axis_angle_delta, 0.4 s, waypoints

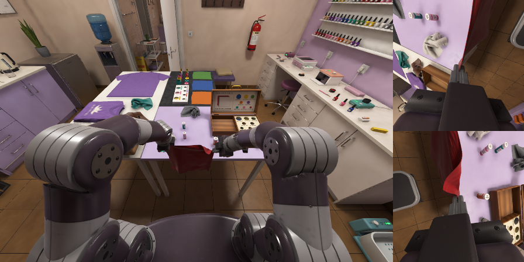R 442 -135 963, 41 34 -85, 91 -6 42, 2. L 453 125 1008, 42 11 -90, -91 6 -41, 2. Base. Camera 22 -5 1541, 70 -4 -71, -6 -100 0

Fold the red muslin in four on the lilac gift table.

right position: 3.8 -0.3 -0.1; rotation: 0.06 1.00 0.00 0.6; gripper: 0.3
left position: 3.8 -0.2 0.0; rotation: 0.04 0.99 0.09 1.1; gripper: 0.0
base: 0.0 0.0 0.0
